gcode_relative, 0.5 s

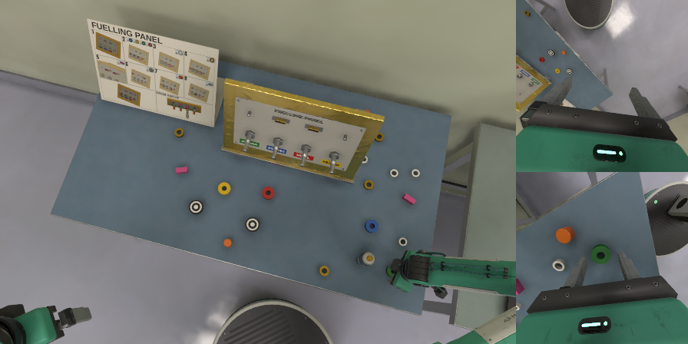R 210 -502 44, -1 -1 -100, -58 82 0, 59. L 441 238 634, 0 0 -100, 0 100 0, 110. Base. Camera 371 -102 1324, 24 -11 -97, -42 -91 0

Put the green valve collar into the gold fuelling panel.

T1 G91 G1 X1.9 Y-0.9 Z-25.4
T2 G91 G1 X0.2 Y-0.3 Z0.0
